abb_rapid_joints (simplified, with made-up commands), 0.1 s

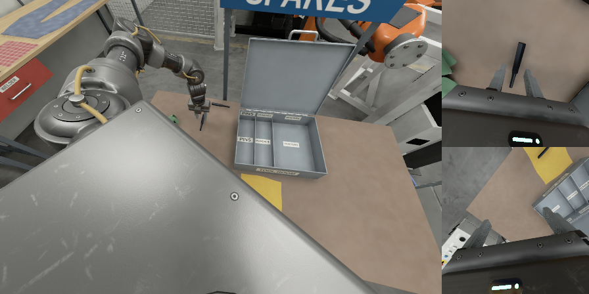R joints 151 36 -128 125 -66 40 171, 408 -276 1317, 0 0 -100, 0 100 0, 110. L joints 77 59 -119 85 -49 -3 -29, 445 509 866, 0 0 -100, 56 -83 0, 38. Torso joints 883. Base. Head 42 62. Camera 97 43 1560, 35 32 -88, 67 -74 0
T_ROB_R: MoveAbsJ [151.0,36.2,-128.3,124.9,-65.6,39.7,170.9], v10, fine, tool0;
T_ROB_R: g_MoveTo 110.0;
T_ROB_L: MoveAbsJ [77.0,59.0,-119.3,84.7,-49.1,-3.5,-29.4], v10, fine, tool0;
T_ROB_L: g_MoveTo 38.3;
Set_torso [883.3];
Set_base [0.0,0.0,0.0];
Set_head [42.0,61.9];

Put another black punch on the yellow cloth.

T_ROB_L: MoveAbsJ [74.7,57.6,-119.2,82.4,-47.1,-3.2,-29.9], v100, fine, tool0;
T_ROB_L: g_MoveTo 34.3;
